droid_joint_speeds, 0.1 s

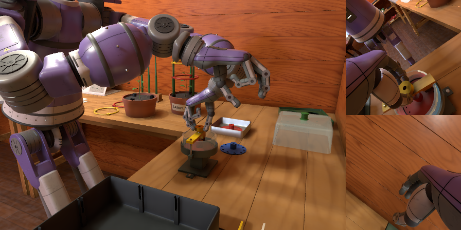R joints 78 29 -55 93 20 -59 46, 666 -73 303, 46 9 -88, 87 17 47, 40, tips 15 20 124, 24 74 125, 6 74 125, -10 40 66. L joints 97 14 -98 50 111 -105 -144, 482 111 146, 0 -1 -100, 100 0 0, 24, tips 16 -27 124, 24 -66 125, 6 -65 125, -10 -43 56. Torso joints 488. Base. Camera 779 -630 434, -45 84 -30, 88 47 -1

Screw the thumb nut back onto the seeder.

[-0.05, -0.01, -0.02, -0.04, -0.02, 0.04, 0.01, 0.59, 0.000, 0.000, 0.000, 0.000, 0.000, 0.000, 0.000, 0.000, 0.000, 0.000, 0.000, 0.000, -0.06, 0.50, 0.03, 0.30, 0.73, 0.76, 1.39, 0.73, 0.000, 0.000, 0.000, 0.000, -0.012, -0.001, 0.000, -0.010, 0.000, 0.000, 0.000, 0.000, 0.013, 0.000, 0.000, 0.00]
